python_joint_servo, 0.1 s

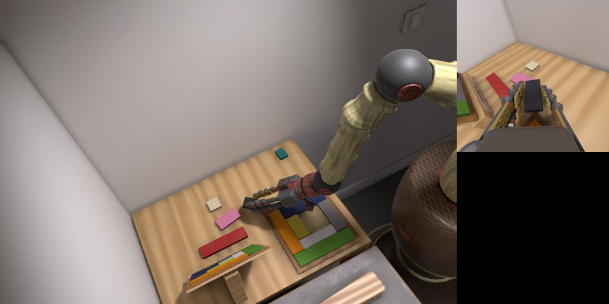R joints 18 17 42 108 14 -41 8, 623 -240 78, 70 -39 -59, -58 -80 -16, 38. Torso joints 179. Base. Camera 760 414 1239, -8 -61 -79, -94 31 -14
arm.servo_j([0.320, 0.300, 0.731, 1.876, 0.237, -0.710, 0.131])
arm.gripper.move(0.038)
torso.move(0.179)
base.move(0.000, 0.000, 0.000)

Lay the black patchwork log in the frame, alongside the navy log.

arm.servo_j([0.433, 0.208, 0.811, 1.997, -0.174, -0.815, 0.224])
arm.gripper.move(0.030)
